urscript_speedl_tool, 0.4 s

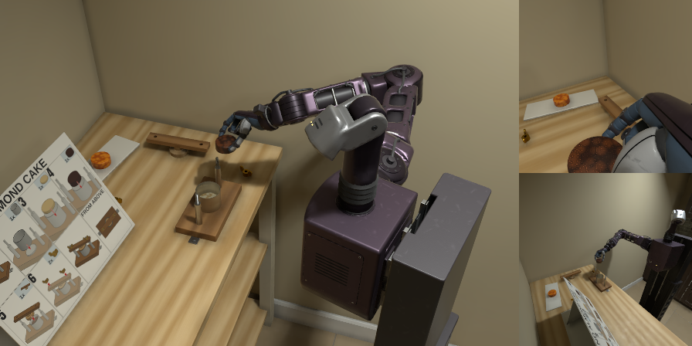R -87 990 1218, -63 71 -33, -46 1 89, 33, tips 13 7 105, 13 67 105, 5 38 53, -9 35 47, -18 35 43. Base. Camera 2042, 0 67 74, 100 1 0

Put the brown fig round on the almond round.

speedl(in_tool([-0.073, -0.098, 0.013, -0.02, 0.00, 0.02]), a=5)
rq_move(199)
set_thumb([0.000, 0.000, 0.000])
set_index([0.000, 0.000, 0.000])
set_middle([0.000, 0.000, 0.000])
set_ring([0.000, 0.000, 0.000])
set_little([0.000, 0.000, 0.000])
set_base([0.000, 0.000, 0.000])
